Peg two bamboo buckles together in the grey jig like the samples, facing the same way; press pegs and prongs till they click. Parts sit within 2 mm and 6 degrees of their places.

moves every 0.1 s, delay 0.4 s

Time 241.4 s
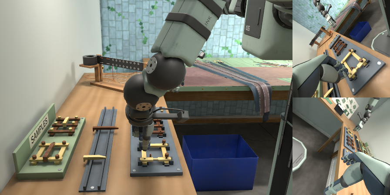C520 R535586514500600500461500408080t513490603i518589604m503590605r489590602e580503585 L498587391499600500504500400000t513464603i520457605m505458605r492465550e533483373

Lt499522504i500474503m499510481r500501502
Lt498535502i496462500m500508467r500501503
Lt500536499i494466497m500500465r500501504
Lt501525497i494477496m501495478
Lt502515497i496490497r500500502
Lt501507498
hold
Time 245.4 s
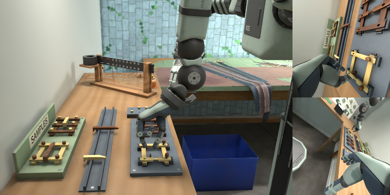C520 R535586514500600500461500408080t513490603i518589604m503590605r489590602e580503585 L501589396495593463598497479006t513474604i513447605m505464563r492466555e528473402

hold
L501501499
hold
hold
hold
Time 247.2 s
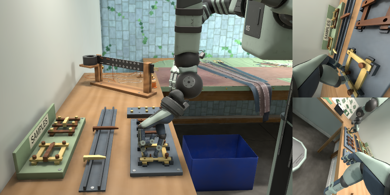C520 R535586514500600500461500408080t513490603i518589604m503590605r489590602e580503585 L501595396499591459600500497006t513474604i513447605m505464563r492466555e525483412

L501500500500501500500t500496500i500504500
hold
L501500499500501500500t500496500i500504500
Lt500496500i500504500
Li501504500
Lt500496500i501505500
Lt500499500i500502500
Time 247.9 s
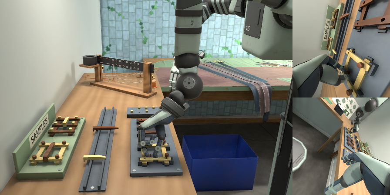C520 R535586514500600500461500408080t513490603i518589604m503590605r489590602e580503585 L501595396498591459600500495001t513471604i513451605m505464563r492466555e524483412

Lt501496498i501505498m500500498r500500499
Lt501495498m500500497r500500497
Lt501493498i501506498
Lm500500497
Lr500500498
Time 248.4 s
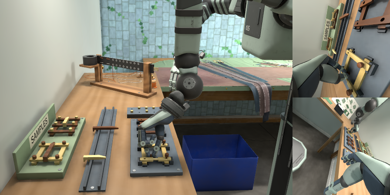C520 R535586514500600500461500408080t513490603i518589604m503590605r489590602e580503585 L501595396498591459600500495000t513468605i514454606m505464563r492466555e524483412

L501499500t500496499i500505499m500500497
L500497500r500499498
L500494501
L501493502t500498500
L501491502t500497500i500503499m500500501
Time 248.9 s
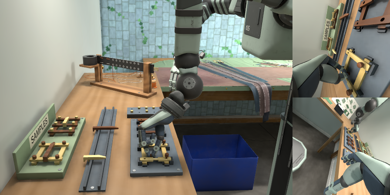C520 R535586514500600500461500408080t513490603i518589604m503590605r489590602e580503585 L501595396498591459600500495000t513467604i514455606m505464558r492466552e524483412

L501500499
Lt501495499i501505499
hold
hold
Lt500497499i500502499r500500501
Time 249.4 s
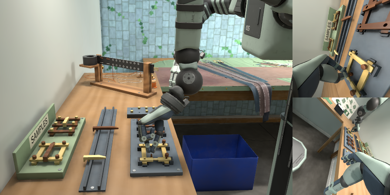C520 R535586514500600500461500408080t513490603i518589604m503590605r489590602e580503585 L501592397498591459600500495000t512466605i514457606m505464557r492465550e525480412

Lt500497499i500501500m500500501r500501502
Lt500497499i501500500m500500502r500501503
L501500499i501500500m500500503
Lt501495498i501503499m500500502
Lm500499500
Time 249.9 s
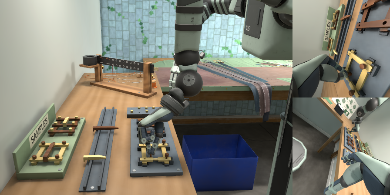C520 R535586514500600500461500408080t513490603i518589604m503590605r489590602e580503585 L501593397498591459600500495000t512466605i514458605m505464557r492465551e525481412

Li500502499m500500499r500500499
Lt501496499
Li500501500r500499500
Lt501497499i500499500m500500501r500500501
Lt501496499
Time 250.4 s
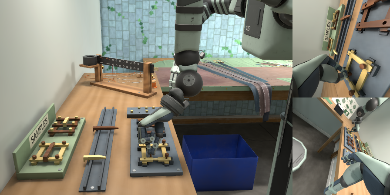C520 R535586514500600500461500408080t513490603i518589604m503590605r489590602e580503585 L501594397498591459600500495000t512466604i515458605m505463560r492466553e525481412

Lt501494498i500503499m501500500r499500500
Lt501496498i500501499m500500499r500500499
hold
Lt501495498i500502499
Lt501497499i500499500m500500501r500500501
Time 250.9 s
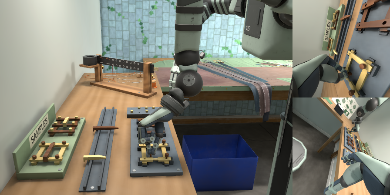C520 R535586514500600500461500408080t513490603i518589604m503590605r489590602e580503585 L501594397498591459600500495000t512467605i515458605m505464560r492466553e525481412

L501499498t501503500i499492501m500500502r500500502
L502499497500499500500t501508500i498486501m500500503r500500503
hold
L502500497500499501500i498492499
L502501497500499501500i499497499
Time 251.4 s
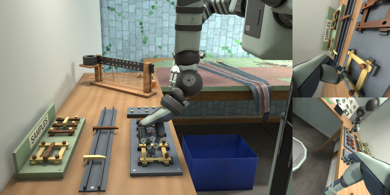C520 R535586514500600500461500408080t513490603i518589604m503590605r489590602e580503585 L501593397498591459600500495000t511467604i515459605m505464560r492466553e525481412

hold
L501502499
L501503499
L501503499
L501503499
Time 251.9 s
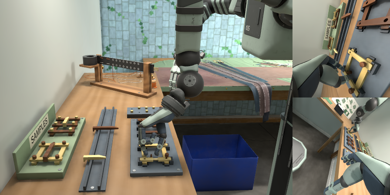C520 R535586514500600500461500408080t513490603i518589604m503590605r489590602e580503585 L501594396498591459600501497007t512475604i513447605m505463562r492466556e525482412

hold
L501501499
Lt501496499i501504499m500500499r500500499
Lt500497499m500500498r500500497
Lt500498500m500500497
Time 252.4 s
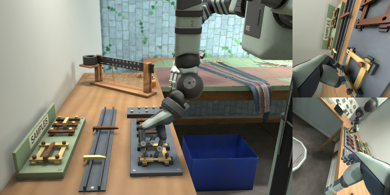C520 R535586514500600500461500408080t513490603i518589604m503590605r489590602e580503585 L501595396498591459600501497007t513475604i513447605m505463562r492466556e524483412

Lt500499500i500501500m500500497
Lt500499500m500500497r500500498
Lt500502501i499497501m500500503r500500503
L501500499500501500500t500499501i500500501
L501501499500502499500t500498501i500502501
Lt500496500r500500501
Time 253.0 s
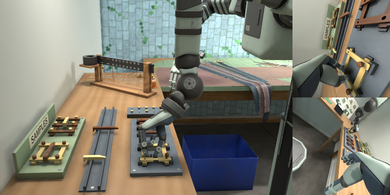C520 R535586514500600500461500408080t513490603i518589604m503590605r489590602e580503585 L501595396498591459600501497002t513472603i514451604m505463559r492466553e524484412

Lt500495500i500504500
Lt500495500i501505500
Lt500496500i501505500
Lt500498499i500502499
Lt501494497i501506497m500500498r500500498
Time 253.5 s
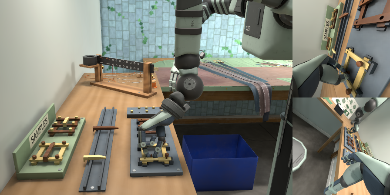C520 R535586514500600500461500408080t513490603i518589604m503590605r489590602e580503585 L501596396498591459600500495000t513470604i514452605m505463562r492466556e524484412

Li501506497m500500497
Lt501490498i501506498r500500497
Lt501491498m500500497
Lt501490498r500500498
L501499500t500494499i500501500r500499498
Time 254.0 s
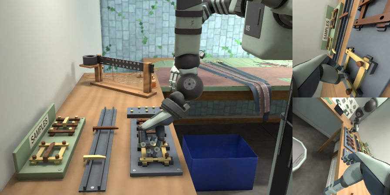C520 R535586514500600500461500408080t513490603i518589604m503590605r489590602e580503585 L501596396498591459600500495000t513469604i514456606m505463561r492466555e524483412

Lt500494499m500500501r500499500
L501497501m500500501
L501495502t501492498i501505498r500500501
L501492502
L501490502
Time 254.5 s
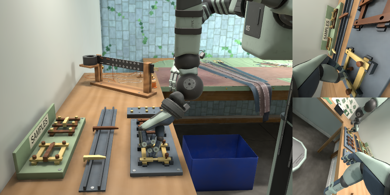C520 R535586514500600500461500408080t513490603i518589604m503590605r489590602e580503585 L501596396498591459600500495000t512467605i514458605m505463558r492465551e524484412

L501491502m500500499r500500499
L501493501
Lt501494498i501506498
L501498499i501505498
Lt501495498
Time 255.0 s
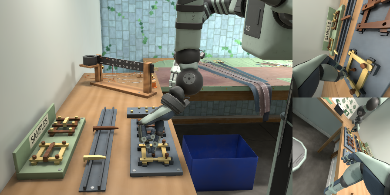C520 R535586514500600500461500408080t513490603i518589604m503590605r489590602e580503585 L501592397498591459600500495000t512465605i515457606m505463559r492465552e525480412

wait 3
L501500500500502500500t501497498i500504499
L502500501500505500500t500503499i499498500m500500502r500501501
L504500502500508501500t500510500i498491501m500500504r500501503
L505499504499511501500t500512500i498488500m500500504r500501504
L505500506499513501500t500509500i499491500
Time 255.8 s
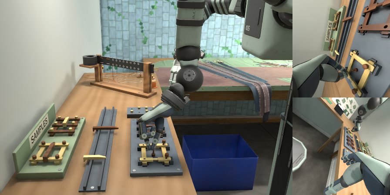C520 R535586514500600500461500408080t513490603i518589604m503590605r489590602e580503585 L501591397498591459600500495000t512465604i515456605m505463558r492465551e526479413

L505501506499514501500
L504502504500512501500i499498500
L503504502500508500500
L502506501500504500500t500500501
L502508500
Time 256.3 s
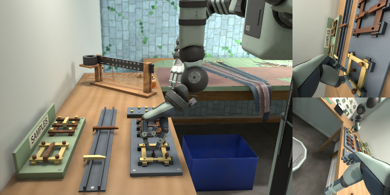C520 R535586514500600500461500408080t513490603i518589604m503590605r489590602e580503585 L503591400491590458598500479008t512475604i513446606m505463562r492466555e526478412

L502509500
L501509500
L501507500t500499500
L501505499
hold
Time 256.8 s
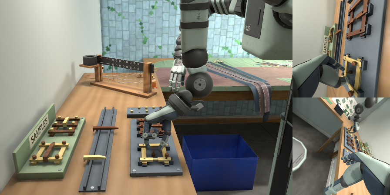C520 R535586514500600500461500408080t513490603i518589604m503590605r489590602e580503585 L503593401485590459594500467010t512477605i512445606m505463562r492466555e525480410

hold
hold
hold
L501501499500501500500t501496500i501503500
L500502499500502500500t501494500i501505500
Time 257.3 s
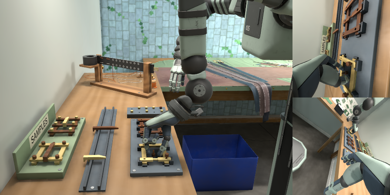C520 R535586514500600500461500408080t513490603i518589604m503590605r489590602e580503585 L503597401485590459594500467009t512476605i512445606m505463562r492466555e524484410

L500503499500502499500
Lt500494500i500506500
Lt500494500i501506500
Lt500494500i501507500
Lt500496498i501506498
Lt501493497i502509497m500500498r500500498
